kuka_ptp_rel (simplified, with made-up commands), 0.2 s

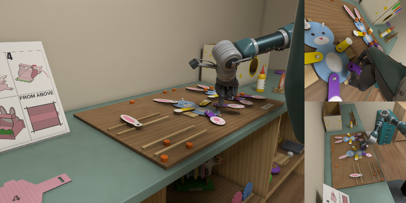R joints 98 71 -115 123 -130 94 -62, 441 -342 37, -5 -3 -100, 46 -89 0, 11, tips 17 29 106, 17 66 108, 6 45 63, -10 42 56, -22 41 51. Torso joints 619. Base. Camera 19 417 312, 69 -66 -30, -69 -72 1

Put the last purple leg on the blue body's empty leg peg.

PTP_REL {A1 -0.15, A2 -0.08, A3 0.03, A4 -0.09, A5 0.15, A6 0.16, A7 0.48}
GRIP(0.0)
